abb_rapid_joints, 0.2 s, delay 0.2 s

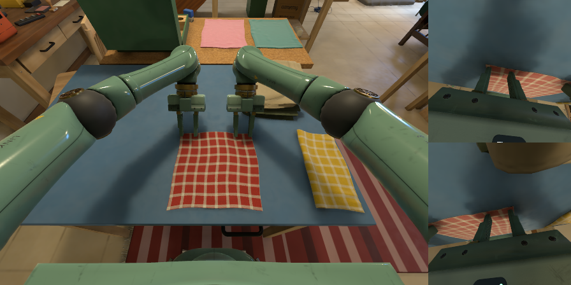R joints 86 8 -81 47 154 -144 99, 503 -96 797, -59 1 -81, 0 -100 0, 36. L joints 86 4 -80 43 153 -146 99, 505 84 797, -58 1 -81, -2 -100 0, 36. Torso joints 210. Base. Head 0 57. Camera 167 0 1237, 56 0 -83, 0 -100 0
T_ROB_R: MoveAbsJ [86.0,7.6,-80.7,46.9,153.7,-144.2,99.3], vmax, fine, tool0;
T_ROB_R: g_MoveTo 35.9;
T_ROB_L: MoveAbsJ [85.9,4.2,-79.6,43.0,153.0,-146.4,99.0], vmax, fine, tool0;
T_ROB_L: g_MoveTo 35.8;
Set_torso [210.5];
Set_base [0.0,0.0,0.0];
Set_head [-0.1,57.2];

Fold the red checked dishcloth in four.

T_ROB_R: MoveAbsJ [85.9,7.1,-80.7,46.0,153.4,-144.1,99.0], vmax, fine, tool0;
T_ROB_R: g_MoveTo 29.1;
T_ROB_L: MoveAbsJ [85.7,3.5,-79.7,41.7,152.7,-146.4,98.6], vmax, fine, tool0;
T_ROB_L: g_MoveTo 29.8;
Set_base [-0.1,0.0,0.0];
